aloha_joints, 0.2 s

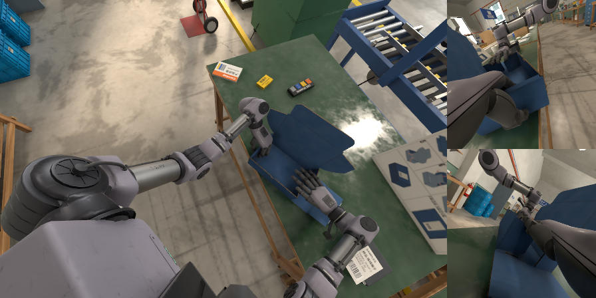R joints 23 7 65 78 -87 -86, 509 -110 832, 1 57 -82, 15 81 56, 26, tips 50 106 74, 30 140 101, 5 153 102, -20 145 97, -44 122 85. L joints 30 0 68 48 -105 -71, 495 138 845, -27 -14 -95, -8 99 -13, 7, tips 15 -38 123, 22 -59 125, 5 -60 125, -12 -59 122, -31 -63 109. Torso joints 510. Base. Camera 198 41 1597, 25 27 -93, 73 -68 0
[0.519, 0.008, 1.182, 0.830, -1.830, -1.248, 0.07, 0.015, -0.038, 0.123, 0.022, -0.059, 0.125, 0.005, -0.060, 0.125, -0.012, -0.059, 0.122, -0.031, -0.063, 0.109, 0.400, 0.130, 1.141, 1.367, -1.516, -1.497, 0.27, 0.050, 0.106, 0.074, 0.030, 0.140, 0.101, 0.005, 0.153, 0.102, -0.020, 0.145, 0.097, -0.044, 0.122, 0.085, 0.510, 0.000, 0.000, 0.000]

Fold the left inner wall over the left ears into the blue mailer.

[0.523, -0.014, 1.164, 0.772, -1.825, -1.261, 0.00, 0.015, -0.043, 0.121, 0.021, -0.056, 0.123, 0.005, -0.059, 0.124, -0.012, -0.057, 0.121, -0.033, -0.064, 0.109, 0.396, 0.132, 1.144, 1.367, -1.515, -1.501, 0.28, 0.051, 0.105, 0.074, 0.031, 0.143, 0.097, 0.005, 0.153, 0.102, -0.020, 0.144, 0.098, -0.044, 0.122, 0.085, 0.510, 0.000, 0.000, 0.000]
